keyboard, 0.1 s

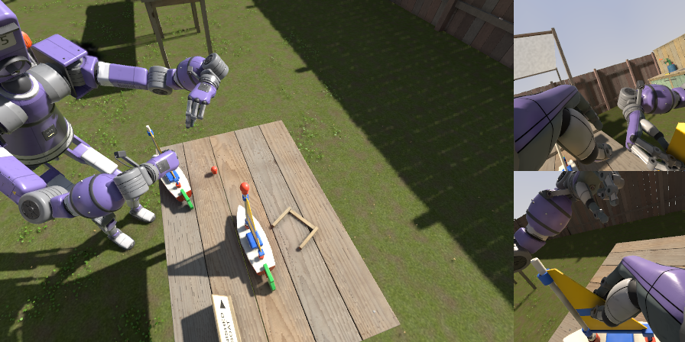R -336 657 585, -40 60 69, 87 2 49, 0, tips 15 40 124, 24 51 125, 8 52 125, -10 43 56. L -220 539 618, -32 76 -57, -2 59 80, 15, tips 15 -26 125, 15 -68 125, 6 -43 74, -10 -40 66. Base. Camera 812, -1 79 62, 100 1 0

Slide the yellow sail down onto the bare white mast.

R> f2
